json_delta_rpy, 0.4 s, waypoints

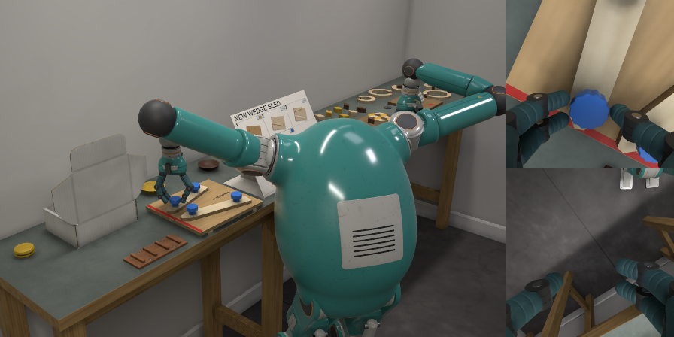R 318 -398 168, 0 0 -100, 0 100 0, 49, tips 0 -34 146, 12 32 147, -12 32 147. L 254 446 62, 0 -1 -100, -49 -87 1, 37, tips 0 28 145, 12 -26 146, -12 -27 147. Base. Camera -1369 654 865, 88 -25 -40, -28 -96 0

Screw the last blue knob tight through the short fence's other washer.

{"right": {"position": {"x": 0.1, "y": -0.1, "z": 0.1}, "thumb": {"thumb_x": 0.0, "thumb_y": 0.4, "thumb_z": 0.1}, "index": {"index_x": 0.0, "index_y": 0.4, "index_z": 0.1}, "middle": {"middle_x": 0.0, "middle_y": 0.4, "middle_z": 0.1}}, "left": {"position": {"x": 1.6, "y": -0.6, "z": 0.4}, "rotation": {"roll": 0.5, "pitch": 0.2, "yaw": 51.9}, "grip": 0.26, "thumb": {"thumb_x": 0.0, "thumb_y": -3.0, "thumb_z": 1.0}, "index": {"index_x": 0.0, "index_y": 3.0, "index_z": 1.0}, "middle": {"middle_x": 0.0, "middle_y": 4.0, "middle_z": 0.0}}, "base": {"forward": 0.1, "left": -0.1, "turn_left": 0.0}}
